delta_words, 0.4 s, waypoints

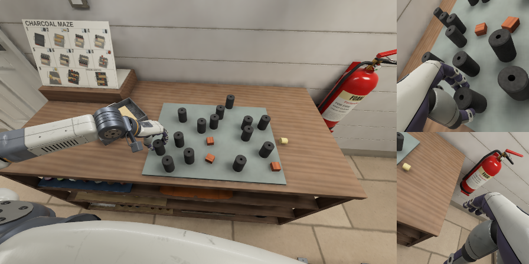R 569 338 121, 0 100 0, 21 0 98, 96, tips 15 -12 123, 21 106 124, 4 106 125, -13 107 122, -28 104 102. L -161 527 349, 0 100 0, -74 0 -67, 34, tips 14 -21 124, 24 -69 125, 6 -70 125, -10 -40 64, -21 -40 58. Base. Head 12 52. Camera 600, 0 79 61, 100 0 0

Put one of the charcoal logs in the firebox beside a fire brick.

R right 0 L left 9 up 26 away 13 tipaway 0 close 15t503480495i498511498m500511497r500500495l500500497 B500500500
